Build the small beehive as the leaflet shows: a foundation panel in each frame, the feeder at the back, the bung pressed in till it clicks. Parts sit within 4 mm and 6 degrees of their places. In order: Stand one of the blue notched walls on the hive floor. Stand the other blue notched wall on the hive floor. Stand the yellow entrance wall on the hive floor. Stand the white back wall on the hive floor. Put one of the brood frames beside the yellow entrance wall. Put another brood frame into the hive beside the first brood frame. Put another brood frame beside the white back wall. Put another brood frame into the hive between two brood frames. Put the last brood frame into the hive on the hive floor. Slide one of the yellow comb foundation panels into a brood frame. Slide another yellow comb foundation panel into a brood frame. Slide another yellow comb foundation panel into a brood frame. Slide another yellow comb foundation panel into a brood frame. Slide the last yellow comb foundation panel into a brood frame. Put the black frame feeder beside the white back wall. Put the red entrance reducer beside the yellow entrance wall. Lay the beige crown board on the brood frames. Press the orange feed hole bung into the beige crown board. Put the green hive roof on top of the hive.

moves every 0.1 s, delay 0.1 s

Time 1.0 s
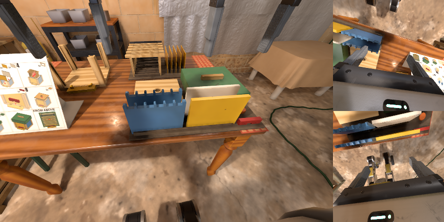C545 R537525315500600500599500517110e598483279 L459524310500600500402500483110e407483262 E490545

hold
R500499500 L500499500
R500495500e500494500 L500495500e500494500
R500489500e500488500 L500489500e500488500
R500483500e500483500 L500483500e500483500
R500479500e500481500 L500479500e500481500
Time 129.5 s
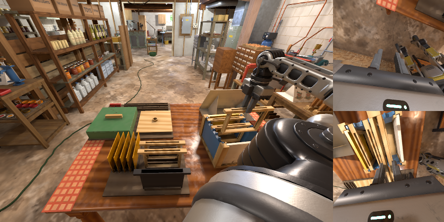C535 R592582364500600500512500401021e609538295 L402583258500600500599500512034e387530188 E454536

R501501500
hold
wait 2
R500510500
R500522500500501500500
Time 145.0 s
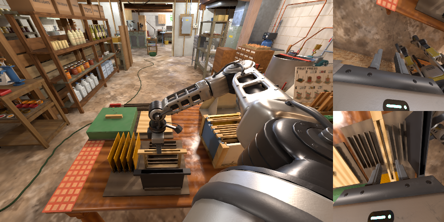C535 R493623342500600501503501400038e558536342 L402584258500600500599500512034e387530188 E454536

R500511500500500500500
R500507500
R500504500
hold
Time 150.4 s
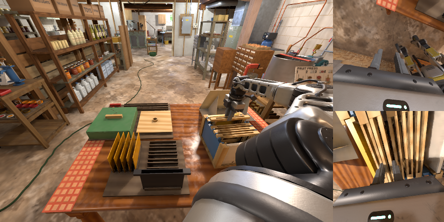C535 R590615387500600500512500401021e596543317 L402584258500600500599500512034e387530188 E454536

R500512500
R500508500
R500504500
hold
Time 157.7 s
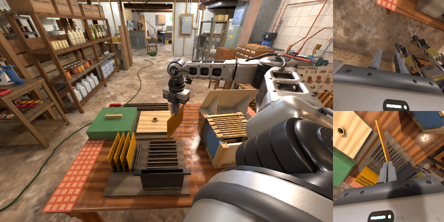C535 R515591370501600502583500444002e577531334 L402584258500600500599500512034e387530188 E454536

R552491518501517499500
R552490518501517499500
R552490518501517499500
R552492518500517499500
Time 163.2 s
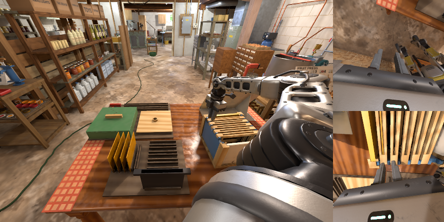C535 R564614388501600500535500406018e590538324 L402583258500600500599500512034e387530188 E454536

R449503486500486501500
R449502486500486500500
R448502485500486500500
R448502485499486500500
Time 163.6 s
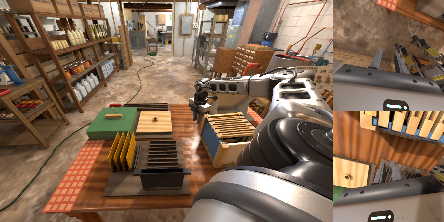C535 R541615382500600501554500416018e584537329 L402583258500600500599500512034e387530188 E454536

R449502486499486501500
R449503486500486501500
R449503486500487500500
R448502486500487500500e464497517
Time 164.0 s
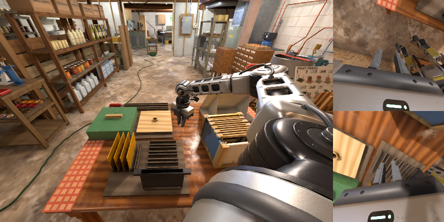C535 R518616375500600500571500429018e574536336 L402583258500600500599500512034e387530188 E454536

R448502486500486500500e462497514
R449502486500486501500e462498512
R449502485500486501500e460500510
R449502486500486500500e457501508
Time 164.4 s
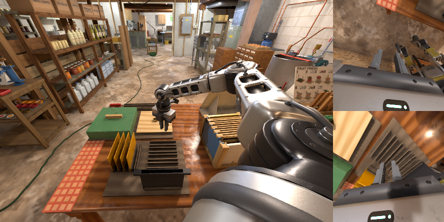C535 R496618369500600500584500446018e557536342 L402584258500600500599500512034e387530188 E454536

R448502486500486500500e454501505
R448502486500486500500e454502502
R449502485500486501500
R449502485500486501500
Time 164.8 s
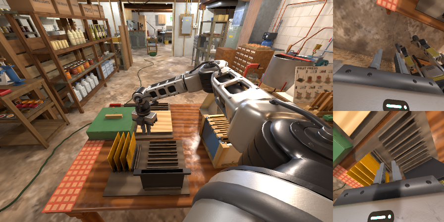C535 R473618363501600500594499465018e537536345 L402583258500600500599500512034e387530188 E454536

R449502486500486500500
R449502486500487500500
R450502486500487500500
R456502488500488501500
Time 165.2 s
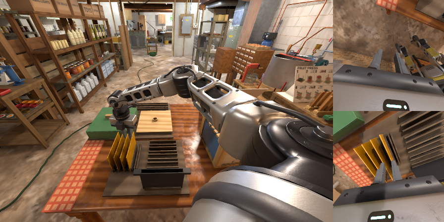C535 R450619356501600500599499485018e516539341 L402583258500600500599500512034e387530188 E454536

R464502490501490501500
R475502493501493501500
R486505496500496500500
R494505499
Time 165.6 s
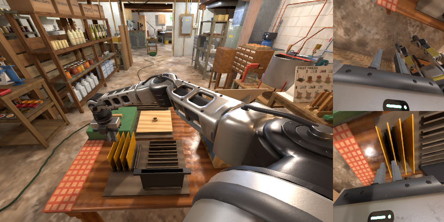C535 R434620351500600500600500501018e501543334 L402583258500600500599500512034e387530188 E454536

hold
hold
hold
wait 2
R500508500
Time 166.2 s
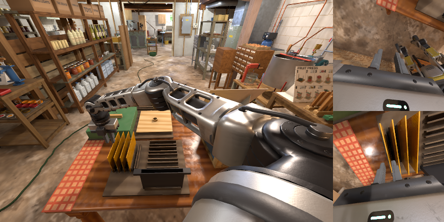C535 R432621351500600500600500502018e498544332 L402583258500600500599500512034e387530188 E454536

R500516500
R500519499
R500516500
R500511500
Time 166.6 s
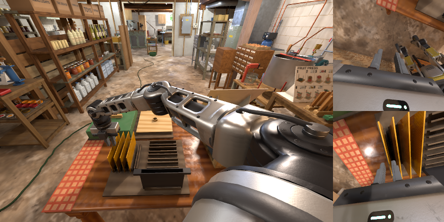C535 R432627351500600500600500502018e497547331 L402583258500600500599500512034e387530188 E454536

R500507500
hold
R500501500
R500500500500500500482
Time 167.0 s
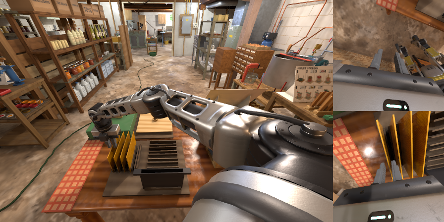C535 R433630351500600500600500502018e497550330 L402583258500600500599500512034e387530188 E454536

hold
hold
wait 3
R500489500
R500477500
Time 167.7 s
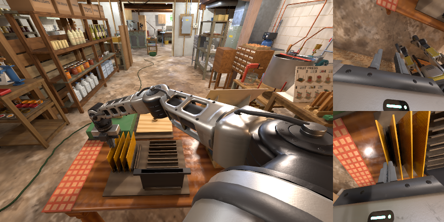C535 R433630351500600500600500502002e497550330 L402583258500600500599500512034e387530188 E454536

R500469500
R500465500500500500500
R501458500
R503451501
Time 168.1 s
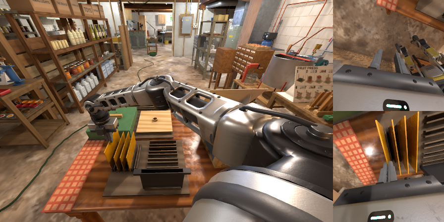C535 R432617351500600500600500502002e499542333 L402583258500600500599500512034e387530188 E454536

R508448502500502500500e513470508
R514450503500504500500e519470509
R524456505500507500500e528474511
R534463508500509499500e535476511
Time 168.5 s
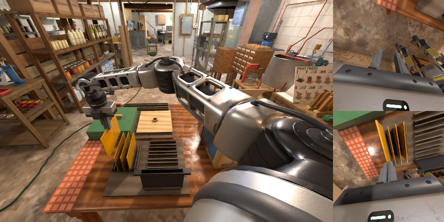C535 R436597352500600501600500499002e506531337 L402584258500600500599500512034e387531188 E454536

R543473510500511499500e542484512
R548481511500513499500e546490511
R551491512500514500500e550493508
R552498512500514499500
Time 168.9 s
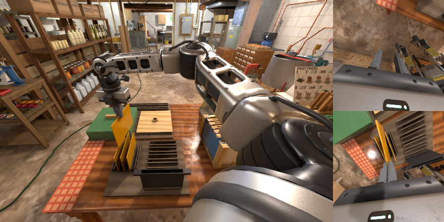C535 R454583356500600501598500483002e524523342 L402584258500600500599500512034e387530188 E454536

R553500512500514499500
R553501512500514499500
R552501512500514499500
R552501513500514499500
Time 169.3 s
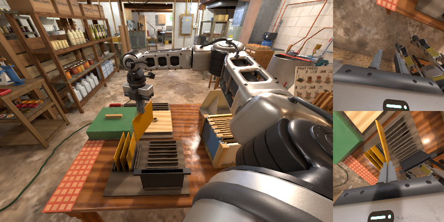C535 R477583361501600501592500462002e546523343 L402584258500600500599500512034e387530188 E454536

R552501512500514499500
R552501512500514499500
R552501512500514499500
R552501512501514500500
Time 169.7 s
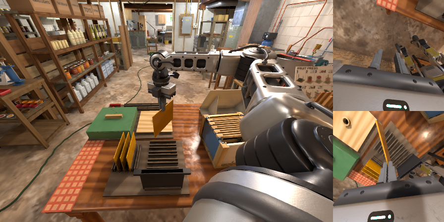C535 R500583367502600501582499443002e566527339 L402584258500600500599500512034e387530188 E454536

R552501512501514500500
R552501512500514499500
R552500512500514499500
R552500512501514499500
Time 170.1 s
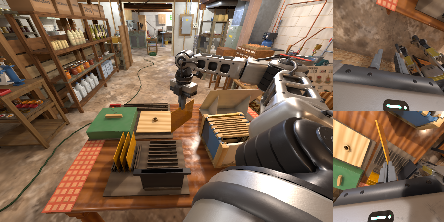C535 R523584372502600501568500427002e581533331 L402584258500600500599500512034e387530188 E454536

R552501512501514499500
R552501512500514499500
R552501512500514499500
R552501512501514499500e512512485
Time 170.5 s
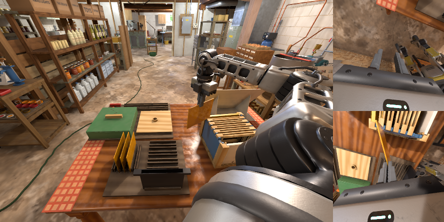C535 R546584377503600501550499414002e591538323 L402584258500600500599500512034e387530188 E454536

R552501512501514499500
R551501512501514500500
R551501511500514499500
R548501511500513499500
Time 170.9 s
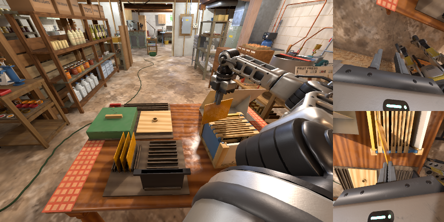C535 R569584383504600501531500405002e596542317 L402584258500600500599500512034e387530188 E454536

R541501510501511499500
R532501508501508499500
R519503505500505499500
R508506502
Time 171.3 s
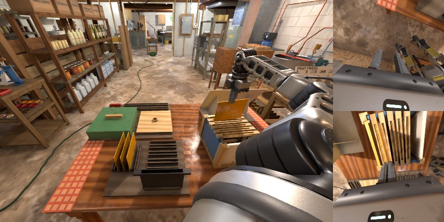C535 R587585387504600501514500401002e597542316 L402584258500600500599500512034e387530188 E454536

R502505501
R500502500501501500500
hold
R500499500500500500500
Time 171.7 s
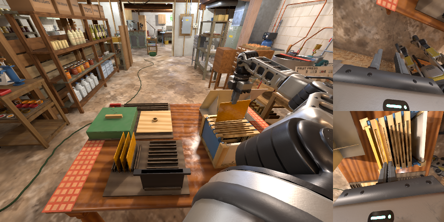C535 R589587387505600501512500401002e597542316 L402584258500600500599500512034e387530188 E454536

hold
hold
hold
R500502500e499504501
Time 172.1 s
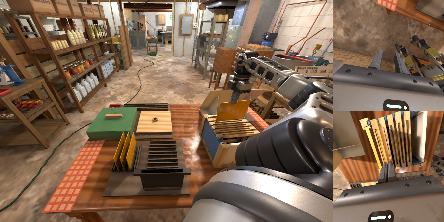C535 R590587387505600501512500401002e597542316 L402584258500600500599500512034e387530188 E454536

R500504500
R500506500
R500506499
R498506499
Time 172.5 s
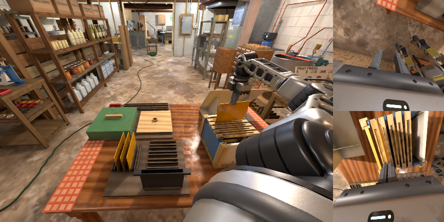C535 R590589387505600501512500401002e597543316 L402584258500600500599500512034e387530188 E454536

R497506500
R498505500
R500506500
R503512500500500502500
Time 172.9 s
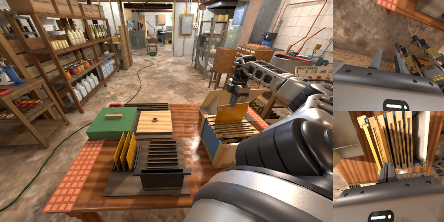C535 R589591387505600501512500401002e597543316 L402584258500600500599500512034e387530188 E454536

R506518501499500504500
R506525501499500504500
R503531501
R501535500501500501500
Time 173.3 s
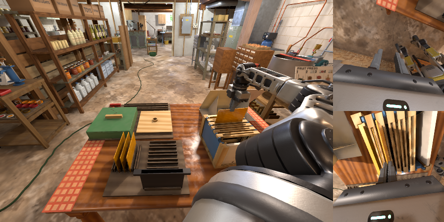C535 R591600387500600500512500401002e597543316 L402584258500600500599500512034e387530188 E454536

R500535500e498503502
R501530500e497503504
R500524501e496498505
R500517500e496496507
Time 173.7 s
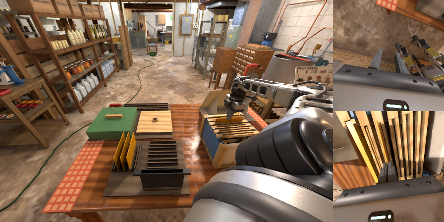C535 R591615387500600500512500401002e596543317 L402584258500600500599500512034e387530188 E454536

R500510500
R501505500
hold
hold
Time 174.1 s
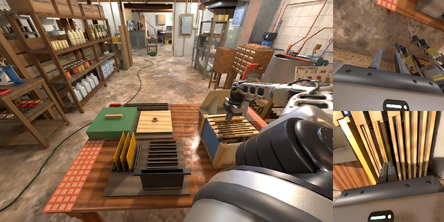C535 R591619388500600501512501401002e595542319 L402584258500600500599500512034e387530188 E454536

hold
R500500500500500500516
hold
hold
hold
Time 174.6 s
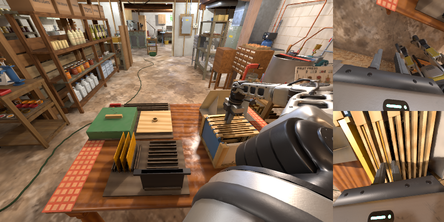C535 R591619388500600501512501401018e595542319 L402584258500600500599500512034e387530188 E454536

R497494499500499500500
R492483498500498500500e505497495
R479482495500494500500
R461492490499489500500
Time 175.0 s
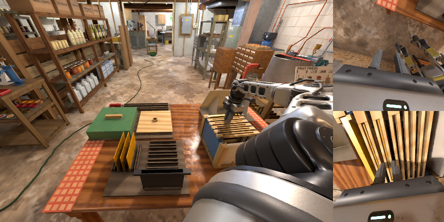C535 R589615387500600501513501401018e596542317 L402584258500600500599500512034e387530188 E454536

R450500488500486500500
R447503488500485500500
R447503487500485500500
R446502487500485500500
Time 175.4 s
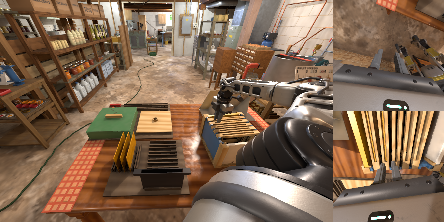C535 R570614382500600501532501405018e596540317 L402584258500600500599500512034e387530188 E454536

R447502487499486500500
R447502487499486500500
R447503488500485501500
R447503488500485501500
